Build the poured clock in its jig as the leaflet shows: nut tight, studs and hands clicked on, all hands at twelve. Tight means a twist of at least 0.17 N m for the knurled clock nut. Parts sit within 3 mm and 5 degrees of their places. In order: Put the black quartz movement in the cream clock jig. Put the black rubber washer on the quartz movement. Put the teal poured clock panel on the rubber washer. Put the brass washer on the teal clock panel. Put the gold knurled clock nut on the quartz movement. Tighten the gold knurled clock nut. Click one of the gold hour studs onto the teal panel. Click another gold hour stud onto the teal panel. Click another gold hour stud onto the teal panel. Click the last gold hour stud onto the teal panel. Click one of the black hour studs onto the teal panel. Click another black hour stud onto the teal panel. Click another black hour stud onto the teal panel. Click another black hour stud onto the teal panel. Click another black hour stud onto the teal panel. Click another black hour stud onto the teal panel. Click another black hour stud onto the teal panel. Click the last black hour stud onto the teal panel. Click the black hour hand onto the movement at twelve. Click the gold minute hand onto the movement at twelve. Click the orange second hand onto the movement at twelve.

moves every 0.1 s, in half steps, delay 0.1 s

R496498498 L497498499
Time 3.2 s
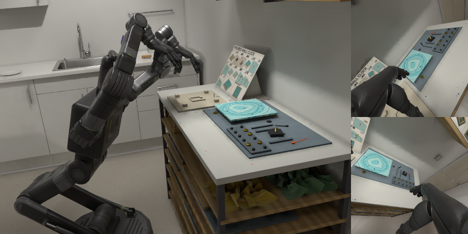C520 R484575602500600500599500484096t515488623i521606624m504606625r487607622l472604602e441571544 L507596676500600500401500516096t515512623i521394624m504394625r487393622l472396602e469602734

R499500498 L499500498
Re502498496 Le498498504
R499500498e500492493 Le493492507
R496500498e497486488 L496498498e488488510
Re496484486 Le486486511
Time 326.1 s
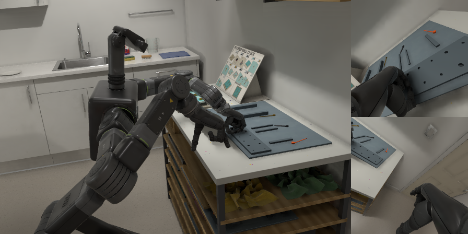C520 R520610483500600501600500509065t515491624i515599626m507544574r490540566l479539560e455598424 L557653598500600500407500464003t518467606i518442607m506456573r490460565l478461559e502604662

L498484501t500493497i501507497m500500497r500500497l501499497
L498482501m500500497r500500497l501500497
L498482501m500500497
L499482503t501493497m500500497r500500497l500500498
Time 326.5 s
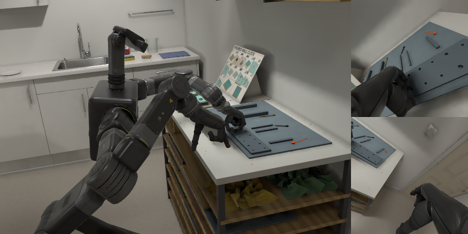C520 R520610483500600501600500509065t515491624i515599626m507544574r490540566l479539560e455598424 L557650598500600500407500464001t517466606i518443607m506456569r490460561l479461555e502602662

L499480503i501508496m500500497l500500498
L498482504
Lm500500497r500499497l500499498
hold
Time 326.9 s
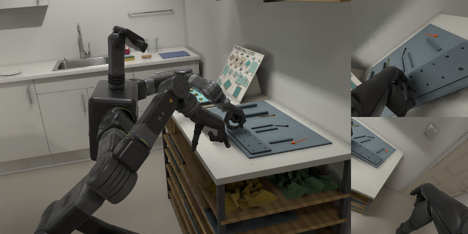C520 R520610483500600501600500509065t515491624i515599626m507544574r490540566l479539560e455598424 L557647598500600500407500464001t518466606i518443607m506456565r490460559l479460553e502601662

hold
L497482509m500499498r500499499l500499499
L495466522e488478518
L490452547500496500500e476470532
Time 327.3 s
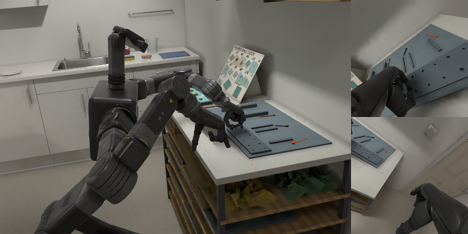C520 R520610483500600501600500509065t515491624i515599626m507544574r490540566l479539560e455598424 L557645599500600500407500464002t518466606i518443607m506455563r490459557l478459551e502601663

L484450567500494500500r499499499
L480460587500492500500
L479476600500490500500
L477490608498490501500
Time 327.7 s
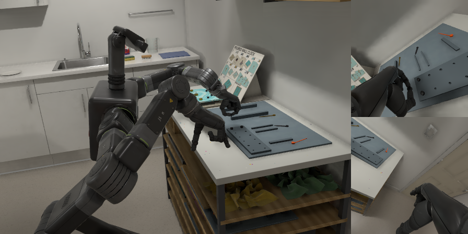C520 R520610483500600501600500509065t515491624i515599626m507544574r490540566l479539560e455598424 L554637614501600500409501460002t518466606i518443607m506455562r490458556l478459551e495596672

L478498610500490500500e427500560
L477500608501490502500e425496553
L477498608501490502500
L478498605500490500500
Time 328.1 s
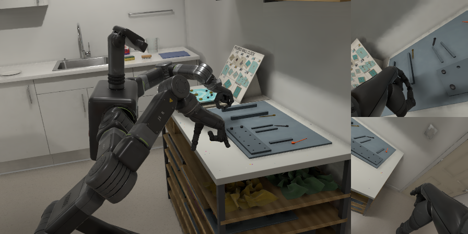C520 R520610483500600501600500509065t515491624i515599626m507544574r490540566l479539560e454598424 L549636639500600500412500452002t518466606i518443607m506455562r490458556l478459551e475596688

L479498607500490500500
L479498607500490500500
L479498607500488500500
L478498605502488499500
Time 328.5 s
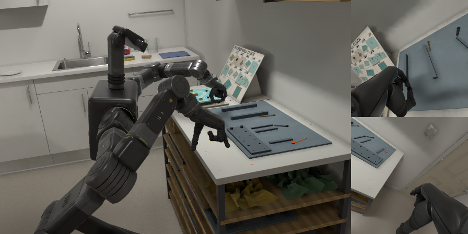C520 R520610483500600501600500509065t515491624i515599626m507544574r490540566l479539560e454598424 L545636659500600500416500446002t518466606i518443607m506455562r490458556l478459551e463598693

L478500605502490499500
L478500605500490500500
L479498607500490500500
L479498607502490499500
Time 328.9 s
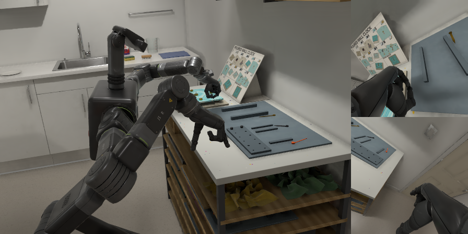C520 R520610483500600501600500509065t515491624i515599626m507544574r490540566l479539560e454598424 L540636682500600500420500440002t518466606i518443607m506455562r490458556l478459551e449599697

L479498607502490499500
L479498607500488500500
L479498604500490500500
L479500604500490500500
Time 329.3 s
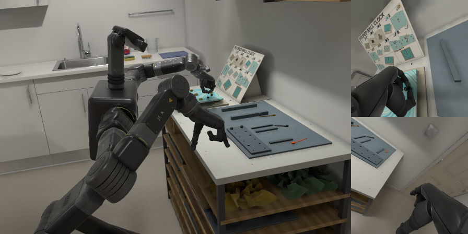C520 R520610483500600501600500509065t515491624i515599626m507544574r490540566l479539560e454598424 L536636705500600500425500434002t518466606i518443607m506455562r490458556l478459551e440600698

L479500604502490499500
L479498604502490499500
L479498604502490499500
L479498604500488500500
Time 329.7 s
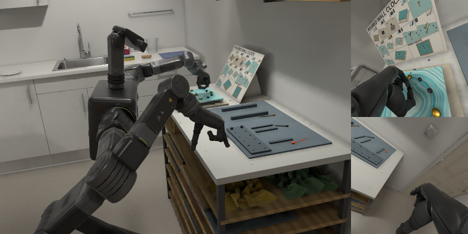C520 R520610483500600501600500509065t515491624i515599626m507544574r490540566l479539560e454598424 L531636727501600500430500429002t518466606i518443607m506455562r490458556l478459551e436600699

L480502606501488502500
L482512597503490501500
L483522585502492499500
L488528558502494499500e513496501
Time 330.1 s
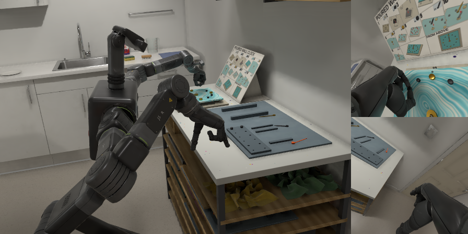C520 R520610483500600501600500509065t515491624i515599626m507544574r490540566l479539560e454598424 L527638749500600500435500424002t518466606i518443607m506455562r490458556l478459551e439600698

L494528530
L498516511
hold
hold
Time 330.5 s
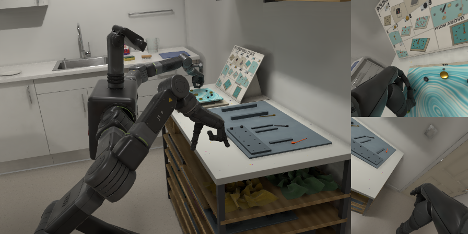C520 R520610484500600501600500509065t515491624i515599626m507544574r490540566l479539560e454597424 L526643755500600500437500423002t518466606i518443607m506455562r490458556l478459551e441600698

L501498497
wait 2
L502498496
L503496493
hold
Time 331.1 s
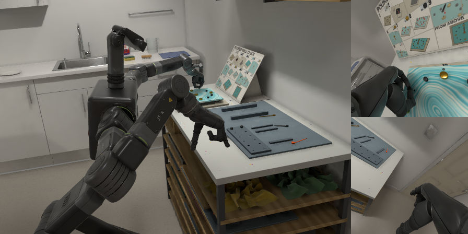C520 R520610484500600501600500509065t515491624i515599626m507544574r490540566l479539560e454597424 L526643755500600500437500423002t518466606i518443607m506455562r490458556l478459551e441600698

hold
hold
L500504500
L501510502
L500512500
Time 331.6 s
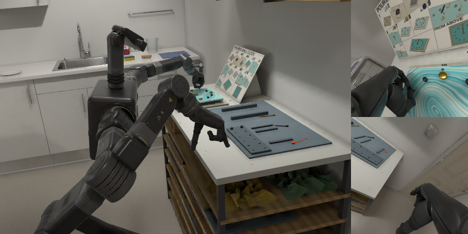C520 R520610483500600501600500509065t515491624i515599626m507544574r490540566l479539560e454597424 L526643755500600500437501423002t518466606i518443607m506455562r490458556l478459551e441600698

L502510499
L502506499
L501506497
L499504498t501494498r500499500
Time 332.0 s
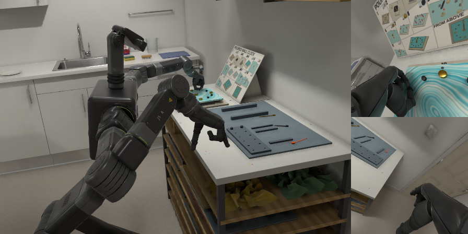C520 R520610484500600501600500509065t515491624i515599626m507544574r490540566l479539560e454597424 L526646755500600500437500423002t518466606i518443607m506455562r490458556l478459551e441600698

L499504498
hold
hold
hold
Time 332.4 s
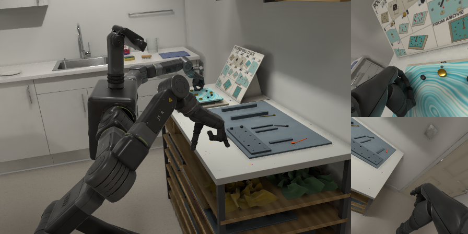C520 R520610484500600501600500509065t515491624i515599626m507544574r490540566l479539560e454597424 L526647755500600500437500423002t518466606i518443607m506455562r490457556l478459551e441601698

L502500499
L502502499
L502504499
L499504498
L499504498
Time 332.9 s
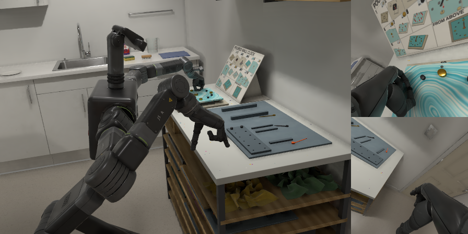C520 R520610483500600501600500509065t515491624i515599626m507544574r490540566l479539560e454597424 L526648755500600500437501423002t518466606i519443607m506455562r490457556l478459551e441601698

hold
L501502497
L501498497
L501496497
L501494497
hold
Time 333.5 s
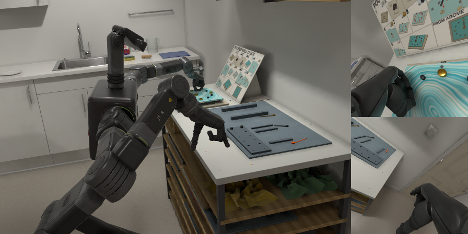C520 R520610484500600500600500509065t515491624i515599626m507544574r490540566l479539560e454597424 L526648755500600500437501423002t518466606i519443607m506455562r490457556l478459551e441601698

hold
Lt500497499i501504498
L501498497t500500499i500501500
Lt500501500i500499500
L501494497t500502500i500498500
L502478496t500503500i500498499
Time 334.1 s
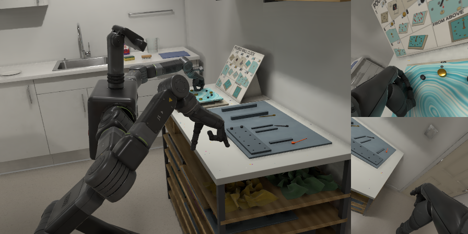C520 R520610483500600501600500509065t515491624i515599626m507544574r490540566l479539560e454597424 L526648755501600500437501423003t518467607i518443608m506455562r490457556l478459551e441601698

L504458488t500503500i499497500
L510448460500502500500t500503500i499495500m500501502r500501502l500501501
L517448434t500501500m500501506
L525460410500504500500r500502506l501502505
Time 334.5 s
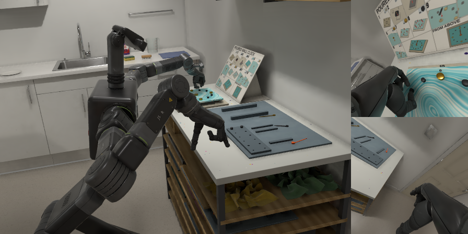C520 R520610484500600500600500509065t515491624i515599626m507544574r490540566l479539560e454597424 L527641751501600500436501423008t518470607i518439608m506455563r490458557l478459551e441600698

L528480396498506501500m500500506r500501504l501501504
L530494392498506501500m500500506
L532498391498506501500m500500505r500500502l500500502
L532500391501506502500m500501503r500500502
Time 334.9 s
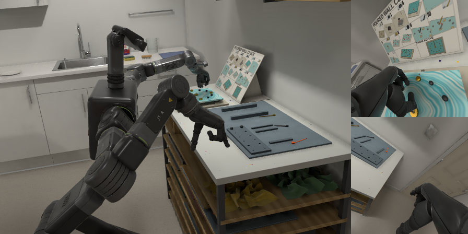C520 R520610483500600501600500509065t515491624i515599626m507544574r490540566l479539560e454597424 L534636728501600500433501425009t518471607i518436608m506456572r490459562l479460556e440600698

L531498389500506500500m500500502r500500502l500500502
L532498391498506501500r500500502e528496499
L532498391498506501500r500500502l500500502e538490497
L532498391500506500500r500500502
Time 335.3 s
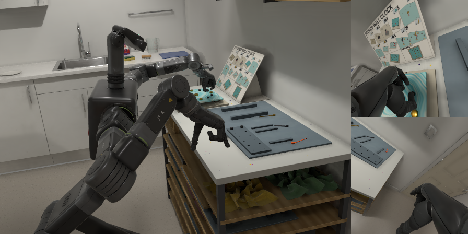C520 R520610483500600501600500509065t515491624i515599626m507544574r490540566l479539560e454597424 L539636708500600500431501428009t518471607i518436608m506457574r490459564l478461558e444600698

L530498392500506500500
L530498392498506501500l501500501
L531500389498506501500
L531500389498506501500
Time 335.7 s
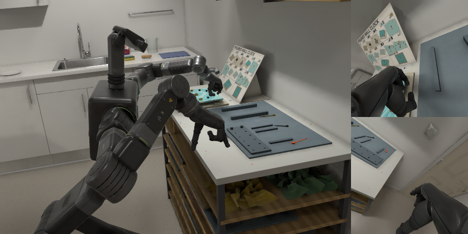C520 R520610483500600501600500509065t515491624i515599626m507544574r490540566l479539560e455598424 L546636685501600500428501431009t518471607i518436608m506457574r490459566l478461559e454598696

L530498392500506500500
L530498395500506500500e571490470
L530500392500506500500e576486463
L530498392500506500500
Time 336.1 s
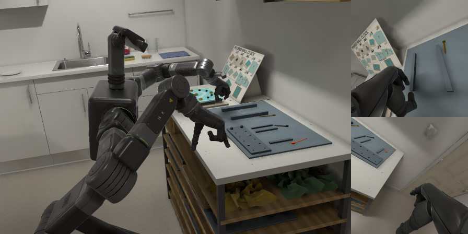C520 R520610483500600501600500509065t515491624i515599626m507544574r490540566l479539560e455598424 L553636659500600500425501434009t518471607i518436608m506457574r490459566l479461560e472597689

L530498392500506500500
L530498395498506501500
L529498393498506501500
L529502393500506500500e570494438
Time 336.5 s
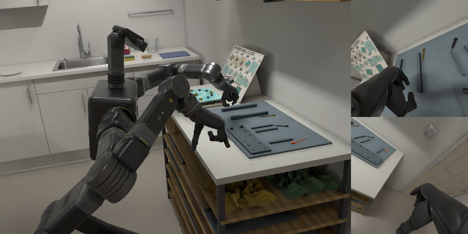C520 R520610483500600501600500509065t515491624i515599626m507544574r490540566l479539560e454598424 L559636639500600500422500437009t518471607i518436608m506457574r490459566l479461560e485597681

L528510396500506500500e566494433
L525528410499506498500e555508438
L520546425499504498500e541520449
L509554456
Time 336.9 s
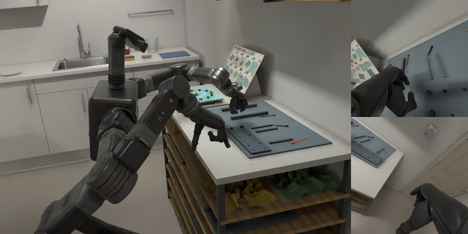C520 R520610483500600501600500509065t515491624i515599626m507544574r490540566l479539560e455598424 L565639617500600500420500441009t518471607i518436608m506457574r490459566l479461560e499596667

L504544483
L499524498
hold
hold
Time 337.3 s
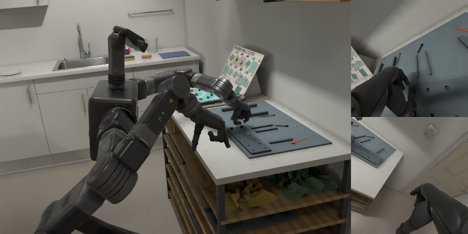C520 R520610483500600501600500509065t515491624i515599626m507544574r490540566l479539560e455598424 L567648611500600500419500441009t518471607i518436608m506457574r490459566l479461560e502601663

L498498501
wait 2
L498498504
L497498507
L496498505
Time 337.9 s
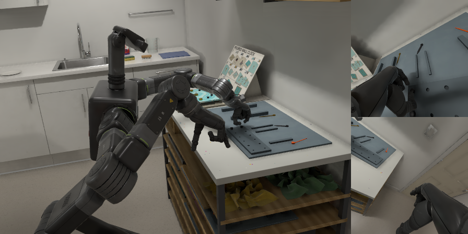C520 R520610483500600501600500509065t515491624i515599626m507544574r490540566l479539560e455598424 L567648611500600500419500441009t518471607i518436608m506457574r490459566l479461560e502601663

hold
hold
L498512504
L496524505
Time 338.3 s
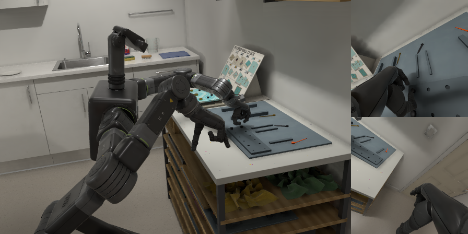C520 R520610483500600501600500509065t515491624i515599626m507544574r490540566l479539560e455598424 L566648612500600500419500441009t518471607i518436608m506457574r490459566l479461560e502601663

L495524503
L497516502
hold
hold
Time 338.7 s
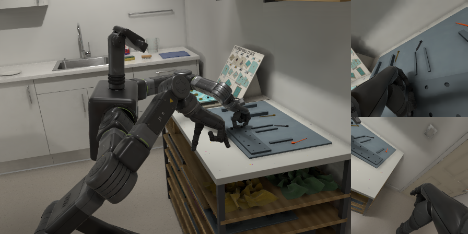C520 R520610483500600501600500509065t515491624i515599626m507544574r490540566l479539560e455598424 L566653612500600500419500441009t518471607i518436608m506457574r490459566l479461560e501604664

hold
Lt500495500i501505500
hold
L498500501
Lt500498500i500505500
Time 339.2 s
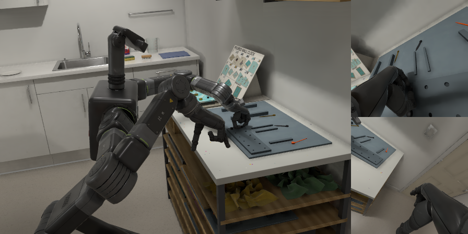C520 R520610483500600501600500509065t515491624i515599626m507544574r490540566l479539560e455598424 L566653612500600500419500441004t518467607i518439608m506457574r490459566l479461560e501604664

Lt500503500
Lt500502499i500501499
L498498501t501497498i501502498m500500498r500500498l500500498
L498496501t501493497i501505497m500500497r500500497
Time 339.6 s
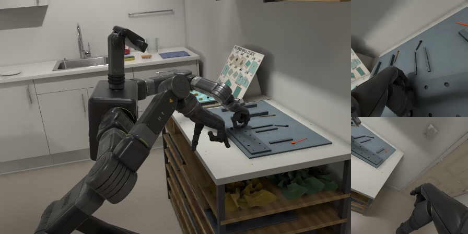C520 R520610483500600501600500509065t515491624i515599626m507544574r490540566l479539560e455598424 L566653612500600500419500441004t518469607i518442608m506457574r490459566l479461560e501604664

L499490503t501493497m500500497l501500497
L499484503t500493497i501507497m500500497r500500497
L498482501m500500497r500500497l501499498
L497482502m500500497l500500498
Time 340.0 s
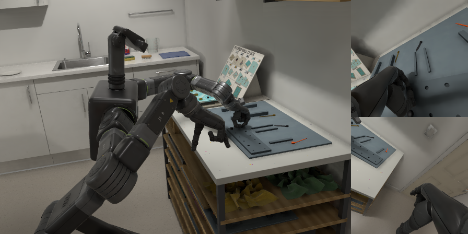C520 R520610483500600501600500509065t515491624i515599626m507544574r490540566l479539560e455598424 L566652612500600500419500441001t518466606i519443607m506456571r490459563l479461557e502603664

L497482502i501508496m500500497r500500497l500500498
L499480503m500500497l500500498
L498484501
L498490501m500500497r500499497l500499498
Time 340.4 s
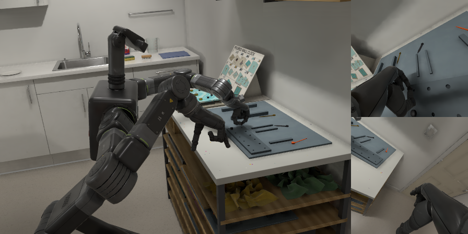C520 R520610483500600501600500509065t515491624i515599626m507544574r490540566l479539560e455598424 L566648612500600500419500441001t518466606i518443607m507456567r490459560l479460554e502602664

hold
hold
Lm500499498r500499499l500499499
L494490506
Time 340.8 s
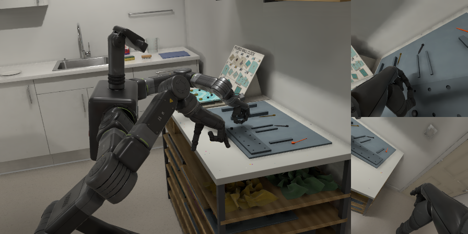C520 R520610483500600501600500509065t515491624i515599626m507544574r490540566l479539560e455598424 L566647612500600500419500441001t518466606i518443607m507456564r490459557l479459552e502601664

L491474515e492480513
L481456534r499499499l500499499
L469446556
L457452578
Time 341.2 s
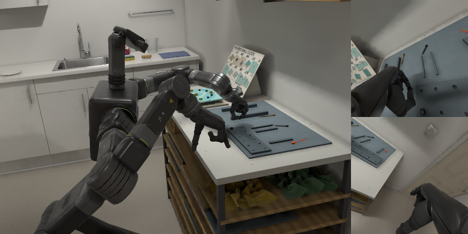C520 R520610483500600501600500509065t515491624i515599626m507544574r490540566l479539560e455598424 L564641616500600500419500441002t518466606i518443607m507455563r490458556l478458551e500598666

L447472591
L444488598
L446496600e412498567
L446498600
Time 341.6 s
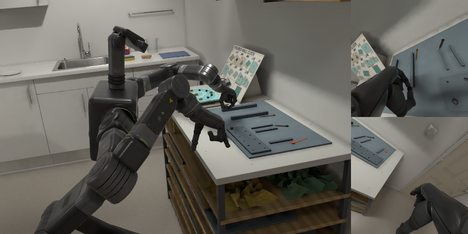C520 R520610483500600501600500509065t515491624i515599626m507544574r490540566l479539560e455598424 L553636636501600500419500441002t518466606i518443607m507455563r490457556l478458551e485597681

L444498601
L443500599
L444500598
L446498600
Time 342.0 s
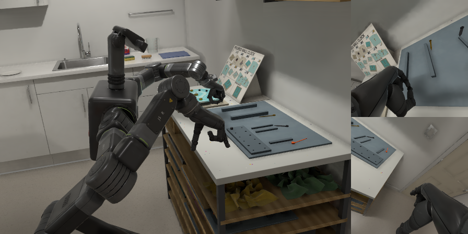C520 R520610483500600501600500509065t515491624i515599626m507544574r490540566l479539560e455598424 L542636657501600500419500441002t518466606i518443607m507455563r490457556l478458551e464598693

L446498600
L446498600
L446498600
L446500600
